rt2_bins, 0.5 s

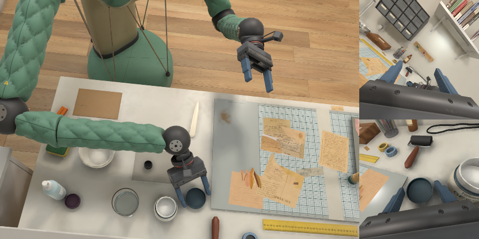R 902 -362 18, 74 -18 -64, -24 -97 -1, 77. L 787 -43 249, 76 -64 9, -58 -62 53, 82. Camera 962 -574 1020, -27 32 -91, 65 76 7

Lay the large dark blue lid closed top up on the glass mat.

0 128 128 128 128 128 128 102 128 128 128 128 128 128 65
